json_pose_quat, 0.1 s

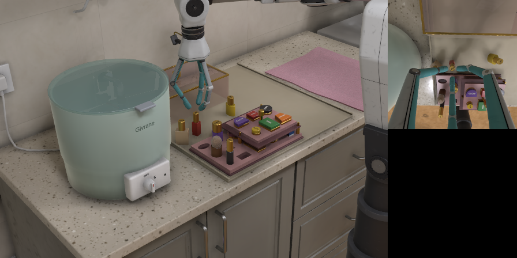R 569 1 107, 0 0 -100, -62 -78 0, 26, tips 0 -20 199, 16 10 199, -17 10 199. Base. Camera -387 1062 879, 58 -63 -51, -75 -66 -4
{"arm": {"position": [0.569, 0.001, 0.107], "rotation": [0.001, 0.944, -0.331, -0.002], "gripper": 0.026, "thumb": [0.000, -0.020, 0.199], "index": [0.016, 0.010, 0.199], "middle": [-0.017, 0.010, 0.199]}, "base": [0.000, 0.000, 0.000]}

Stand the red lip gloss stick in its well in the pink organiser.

{"arm": {"position": [0.570, 0.000, 0.099], "rotation": [-0.001, 0.944, -0.331, 0.001], "thumb": [0.000, -0.020, 0.200], "index": [0.017, 0.010, 0.199]}}
